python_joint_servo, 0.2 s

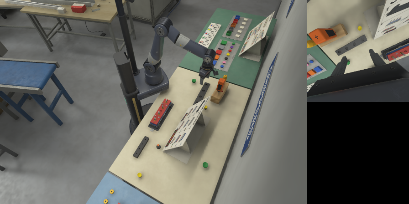R joints 49 23 86 0 72 16, 333 -319 269, -1 1 -100, -91 -42 1, 70. Torso joints 577. Base. Camera -299 -1101 1356, 17 57 -81, 92 -39 -9
arm.servo_j([0.862, 0.401, 1.497, -0.002, 1.258, 0.272])
arm.gripper.move(0.070)
torso.move(0.577)
base.move(0.000, 0.000, 0.000)

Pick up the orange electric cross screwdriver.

arm.servo_j([0.797, 0.499, 1.336, 0.000, 1.313, 0.283])
